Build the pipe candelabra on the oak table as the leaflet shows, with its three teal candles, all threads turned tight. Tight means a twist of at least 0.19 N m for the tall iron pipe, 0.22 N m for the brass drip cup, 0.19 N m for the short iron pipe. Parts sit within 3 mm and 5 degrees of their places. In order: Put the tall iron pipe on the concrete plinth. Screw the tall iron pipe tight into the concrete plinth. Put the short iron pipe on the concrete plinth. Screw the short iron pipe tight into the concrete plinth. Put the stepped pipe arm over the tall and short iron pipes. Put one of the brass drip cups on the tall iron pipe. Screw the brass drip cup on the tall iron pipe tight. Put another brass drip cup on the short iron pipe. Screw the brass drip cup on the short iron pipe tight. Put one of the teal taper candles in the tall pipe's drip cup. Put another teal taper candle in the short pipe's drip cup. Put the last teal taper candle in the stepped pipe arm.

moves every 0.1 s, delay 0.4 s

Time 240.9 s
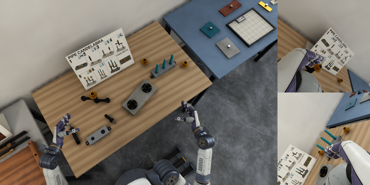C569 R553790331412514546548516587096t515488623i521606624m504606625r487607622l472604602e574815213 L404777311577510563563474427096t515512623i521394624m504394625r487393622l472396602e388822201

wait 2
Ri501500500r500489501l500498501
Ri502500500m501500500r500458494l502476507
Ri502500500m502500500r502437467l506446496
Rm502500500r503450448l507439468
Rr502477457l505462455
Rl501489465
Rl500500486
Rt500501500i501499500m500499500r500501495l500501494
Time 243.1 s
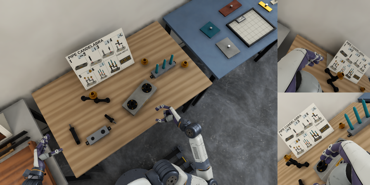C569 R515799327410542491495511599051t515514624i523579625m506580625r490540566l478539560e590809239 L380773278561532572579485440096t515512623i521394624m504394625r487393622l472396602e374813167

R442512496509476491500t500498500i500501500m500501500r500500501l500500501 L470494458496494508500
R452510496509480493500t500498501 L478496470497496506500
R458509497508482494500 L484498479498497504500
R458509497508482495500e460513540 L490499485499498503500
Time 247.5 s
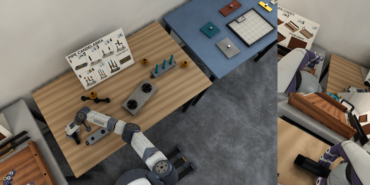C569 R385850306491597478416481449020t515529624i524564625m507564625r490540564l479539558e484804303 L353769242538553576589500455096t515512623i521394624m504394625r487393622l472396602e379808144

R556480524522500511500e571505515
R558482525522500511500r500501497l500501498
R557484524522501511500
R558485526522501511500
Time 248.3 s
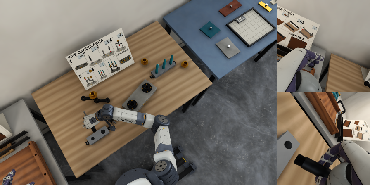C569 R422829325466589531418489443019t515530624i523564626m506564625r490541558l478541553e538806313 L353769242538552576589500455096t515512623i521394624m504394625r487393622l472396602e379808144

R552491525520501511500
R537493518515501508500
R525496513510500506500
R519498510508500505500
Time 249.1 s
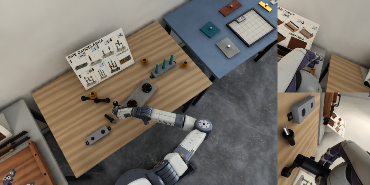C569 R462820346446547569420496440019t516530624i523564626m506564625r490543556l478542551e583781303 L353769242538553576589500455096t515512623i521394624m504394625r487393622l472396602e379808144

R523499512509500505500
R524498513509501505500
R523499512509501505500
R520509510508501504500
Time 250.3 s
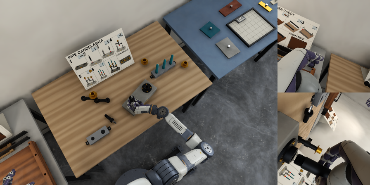C569 R483822357442518579419500441019t515530624i523564625m506564625r490543556l478542551e585808275 L353769242538553576589500455096t515512623i521394624m504394625r487393622l472396602e379808144

R499500500496500495500
R500502499497500496500
R500503499
R500503499
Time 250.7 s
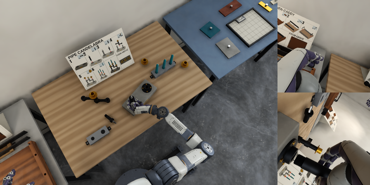C569 R483822357442518579419500441019t515530624i523564625m506564625r490543556l478542551e586806276 L353769242538553576589500455096t515512623i521394624m504394625r487393622l472396602e379808144

R500503500
R500504500
R500504500
R500505499
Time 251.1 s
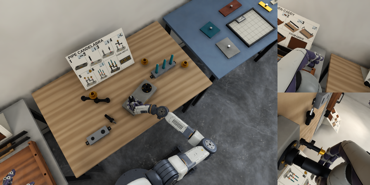C569 R483824357443524579419502441019t515530624i523564625m506564625r490543556l478542551e587803278 L353769242538553576589500455096t515512623i521394624m504394625r487393622l472396602e379808144

R500504499
hold
hold
Rt503532487i498483494m500486493
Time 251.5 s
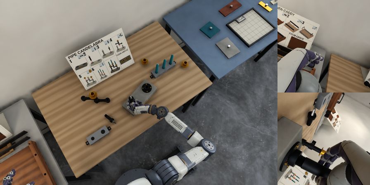C569 R483825357443524579419502441019t515530624i523564625m506564625r490543556l478542551e587805278 L353769242538553576589500455096t515512623i521394624m504394625r487393622l472396602e379808144

R500501500500501500500t501516495i499492497m500493497
Rt500499500i500501500m499500500e502497501
Rt500498500i500502500m499502500
Rt500496500i500504500m500504500
Rt500489500i500512500m501512500r500498502l500499502
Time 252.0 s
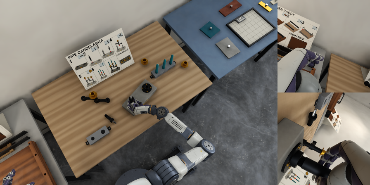C569 R482826357443524579419501441019t515529624i524564625m506563625r490543556l478542551e586805277 L353769242538553576589500455096t515512623i521394624m504394625r487393622l472396602e379808144

R500500500t501485500i500514500m501515500r500499504l500499503
Rt500490500i500510500m500510500r501497504l501497504
R500499500t500499500i500501500m500501500r500499506l501499505
R500492501495498496500t500501500i500499500m500499500r500499503
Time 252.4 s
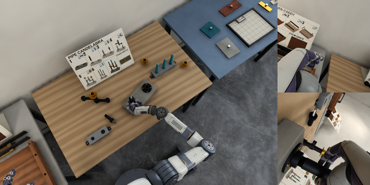C569 R482826357443524579419501442027t515525624i524568625m506567625r490543556l478542551e587805278 L353769242538553576589500455096t515512623i521394624m504394625r487393622l472396602e379808144

R500482501489497492500r500500502l500500503
R499474502484496488500m500501500r500500502
R498469501480495485500l500500502
R498468502480495484500r500500502
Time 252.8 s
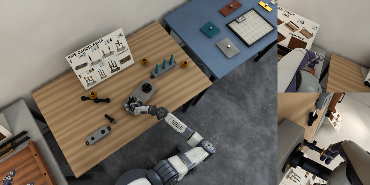C569 R482826357443525579419501441048t515515625i524578625m506578625r490540562l478539556e588801280 L353769242538553576589500455096t515512623i521394624m504394625r487393622l472396602e379808144

R500472502483496485500r500500502l501500501
R501474503485496487500
R500476502485496488500
R499478503484496487500
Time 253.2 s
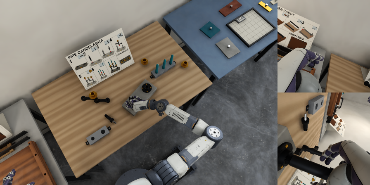C569 R482815357446553565423501436048t515515625i524578625m506578625r490540564l478539559e591772299 L354769242538553576589500455096t515512623i521394624m504394625r487393622l472396602e379808144

R497483504483496483500
R495487504481495480500
R495497504480495479500
R495514504479494478500
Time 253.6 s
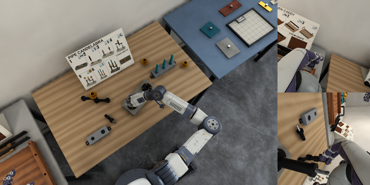C569 R483806357455576547428501431048t515515625i524578625m506578625r490540566l479539560e582775307 L354769242538553576589500455096t515512623i521394624m504394625r487393622l472396602e379808144

R496526503481494479500
R496526502485495483500
R497517501490497488500t500511500i500489500m500489500
R499508500t500507499i500497500m500496499
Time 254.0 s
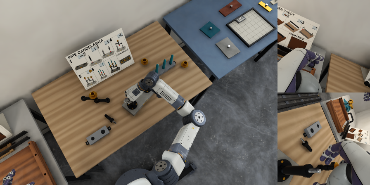C569 R482803358478595520433500426048t515515625i524578625m506578625r490540566l479539560e561780320 L353769242538553576589500455096t515512623i521394624m504394625r487393622l472396602e379808144

Rt500503500i500497500m500497500
R501500500500501500500t500504500i500495500m500495500
R500500500t500503500i500495500m500496500
Rt500504500i500494500m500495500
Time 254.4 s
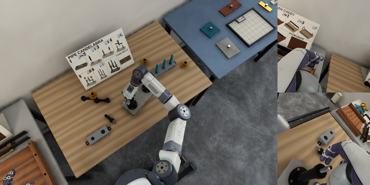C569 R482812358499600500438500422038t515520625i524573626m506573626r490540566l479539560e549782324 L353769242538553576589500455096t515512623i521394624m504394625r487393622l472396602e379808144

Rt500506499i500497499m500497499
R500500500500511500500t501517495i499491497m500492497r500500498l500500498
R500501500500533500500t502526491i498488496m500489495r500500497
R500500500500551500500t503524493m500491497l501500497e548496481
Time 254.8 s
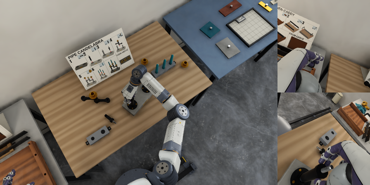C569 R482812358500600500437500422030t515524624i524569626m506569625r490540566l479539560e549782324 L354769242538553576589500455096t515512623i521394624m504394625r487393622l472396602e379808144

R500500500501558500500t503520495i498490498r500500497
R500500500501557500500t503522493i498489497m499491497r500500497l501501497
R499500500500552501500
R499500500500549501500t503520494i499490497m500492497r500500497l500500498
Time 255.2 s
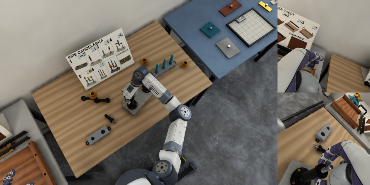C569 R482813358500600500416500446025t514526624i524567625m506566624r490540564l479539558e560782320 L353769242538553576589500455096t515512623i521394624m504394625r487393622l472396602e379808144

R499500499500547501500t503518495i499491498m500494498l500500498
R499500500500545501500t503517495i499492498r500501497l500500498e502502497
R499500500500546500500t504515496i499493498m500495498l500501498
R498500500500551500500t504514496
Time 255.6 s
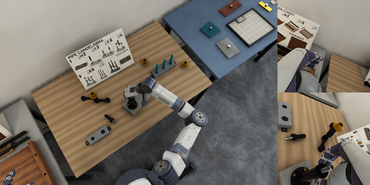C569 R482813358501600500403501524025t514526624i523567625m506566624r490540561l479540555e575776312 L354769242538553576589500455096t515512623i521394624m504394625r487393622l472396602e379808144

R498500500500556499500r500501499l500501499
R498500500500558499500t504516496m500494498l500501499
R498500500500552499500t503511498i499495499m500496499
R498499500500530499500t501503500i500499500m500499500l500499500
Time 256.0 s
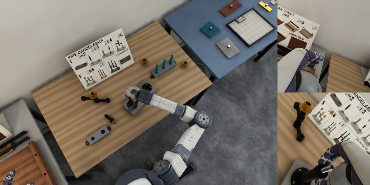C569 R482813358500600499440500580026t514526624i524567625m506566625r490541557l479540552e573779313 L354769242538553576589500455096t515512623i521394624m504394625r487393622l472396602e379808144

R498500500500503499500t500499500i500502500m500502500r500499501l500499501
R499500500500473499500t501497500i500504500m500503500
R500500500500452499500t501497500i500504500m500503500
R501500500500443499500
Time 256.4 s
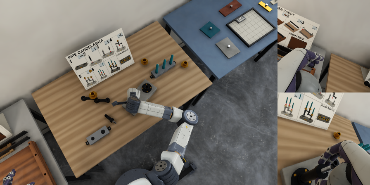C569 R482813358499600500512500599026t513525624i524567625m506567625r490541557l478541551e558789318 L354769242538553576589500455096t515512623i521394624m504394625r487393622l472396602e379808144

R501500500500444500500e536468488
R501500501500448501500t501499500i500501500m500502500r500500502l501499502
R501499501499453501500i500501500r499501504l501499504
R500499501499454501500i500502500r499500504l500499503
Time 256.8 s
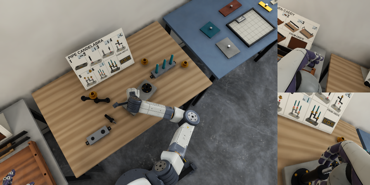C569 R482813358501600500458500591034t513522624i524571625m506570625r491540558l478540552e571782314 L354769242538553576589500455096t515512623i521394624m504394625r487393622l472396602e379808144

R500499502500453501500t501500500r500500503l500500502
R500501501500452500500r500500502l500500502
R500501500500449500500r500500502
R500500500499443500500t500505500i500496500m500496500r500500504l501500503
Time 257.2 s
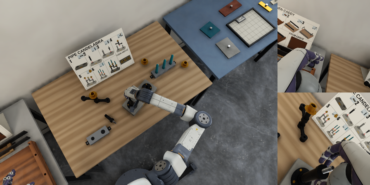C569 R482813358501600500412501547036t514521624i524572625m506572625r490541561l479539555e576775312 L353769242538553576589500455096t515512623i521394624m504394625r487393622l472396602e379808144

R499500500499442500500
R499500500500445500500i500496500m500496500
R499499500500465500500t500499500m500499500
R500499499500491499500t501509498i499497499m500497499r500500499
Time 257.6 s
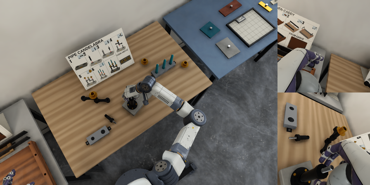C569 R482813358500600501403500475036t515521624i524573625m506572625r490541564l478539557e563781318 L354769242538553576589500455096t515512623i521394624m504394625r487393622l472396602e379808144

R501500499500522499500t502521494i498491498m500492497r500500497l500500498e520499493
R501501500500546499500t503532489i498486496m500487495
R501500499499556500500t505531489r500500497l501500497
R500499498500558500500i498485495m499488495r500500497
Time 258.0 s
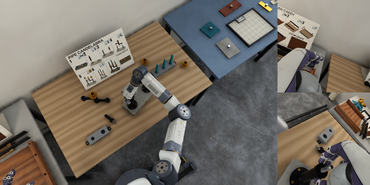C569 R481813358499600500436499423030t515523624i524569625m506568625r490541566l479539559e550782324 L353769242538553576589500455096t515512623i521394624m504394625r487393622l472396602e379808144

R499499498500554500500t506527491i498486496m499488496r500500497l501500498
R499499498500550501500t506524492i498488497m499490496r500500497l500500498
R499500498500548501500t507521494i498490498m500492498r500500497l500500498
R498500498501547501500t507518495i499492498m500494498l500500498
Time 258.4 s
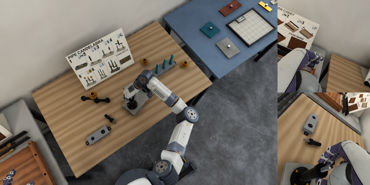C569 R482813358500600500403500478024t512528624i524568625m506566624r490541563l479539557e568780316 L354769242538553576589500455096t515512623i521394624m504394625r487393622l472396602e379808144

R498500498501547500500t506513497i499494499m501496499r500501497l500501498
R498500499500550500500t506511498i499496499m501497499l500501498
R497500499500553500500t505509498m500498499
R497500499501557500500t505510498i499495499r499501499l500501499
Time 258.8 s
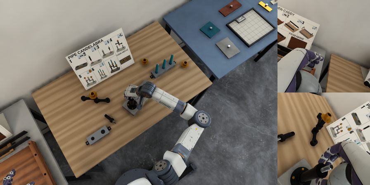C569 R482813358501600500413501549024t513527624i524567625m505565624r490540559l479539554e577775311 L354769242538553576589500455096t515512623i521394624m504394625r487393622l472396602e379808144

R497500500501558500500t504509498i500496499
R497499500501540500500t502504500i500498500m500499500r500501500
R497499500501516500500t500499500i500501500m501501500r501499500l500499501
R498500501500484500500t501498500i500503500m501502500
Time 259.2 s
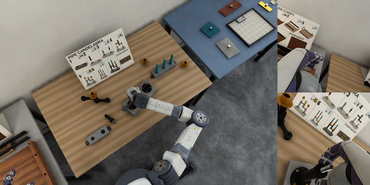C569 R483813358500600499480501598026t514526624i523568625m506566624r490541557l479541552e567783315 L354769242538553576589500455096t515512623i521394624m504394625r487393622l472396602e379808144

R499500501500458500500t501496500i500505500m500504500
R501500500500447500500i500503500m500503500
R501499499500444500500
R500499500500447501500m500502500r499500503l501500502e528472490
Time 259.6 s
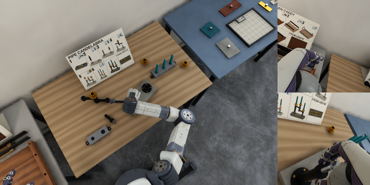C569 R482813358500600500510500599029t513524625i524568625m506568625r491541557l478541552e560787317 L353769242538553576589500455096t515512623i521394624m504394625r487393622l472396602e379808144

R499499501500452502500t501499500r499499504l500500502
R500499502500454502500t501500500i500501500r500498504l501499505
R501499501500455501500r500500505l500499504
R500499501500455501500l500499504
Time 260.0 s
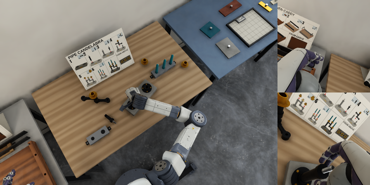C569 R482813358502600499438502578036t514521625i524572625m506571625r491541557l478540552e575776312 L354769242538553576589500455096t515512623i521394624m504394625r487393622l472396602e379808144

R500500501500451501500r500501503l500500502
R499501500500446500500r500500502l501500502
R499500500500442500500t501506500i500496500m500496501r500500502
R499500500500441500500
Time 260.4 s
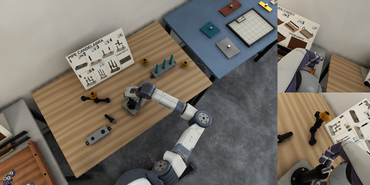C569 R482813358501600500403501522037t514521625i524573625m506572625r490540563l479539557e574776314 L354769242538553576589500455096t515512623i521394624m504394625r487393622l472396602e379808144

R500500500500454500500t500505500i500495500m500496500
R500500500500478499500t500502499i500501500m500499499
R500500499500507499500t500509498i500498500m500497499r500500499l500500499
R501500499500535499500t501518495i499493498m500493497r500500497l500500497e533498488
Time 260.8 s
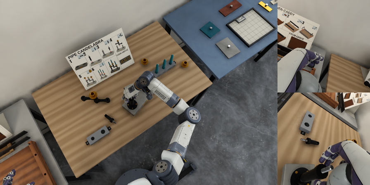C569 R482813358500600500416500445032t515523625i524571625m506570625r490540566l479539560e555781322 L354769242538553576589500455096t515512623i521394624m504394625r487393622l472396602e379808144

R501500499500552499500t502527491i499488497m500489496
R501500499500559500500t504528490i498488496m500489495r500500497l501500497
R500499499500556500500t505527491i498488496m500489496r500500497l501501497
R499499498501551500500t506525492i498488497r500500497
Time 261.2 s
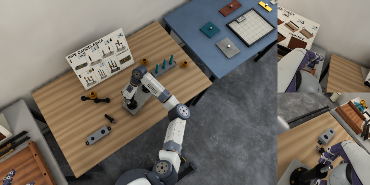C569 R482813358500600500426500432028t514525624i524569625m506567625r490540566l479539559e556781322 L353769242538553576589500455096t515512623i521394624m504394625r487393622l472396602e379808144

R499499499501548501500t506523493i499489497m499490497r500500497l500500498
R498499498501546501500t506521494i499491498m499492498r500500497l500500498
R498499498500546501500t506518495i499493498m500494498l500500498
R498499499500547500500t505514497i499495499m500496499r500501498l500501498
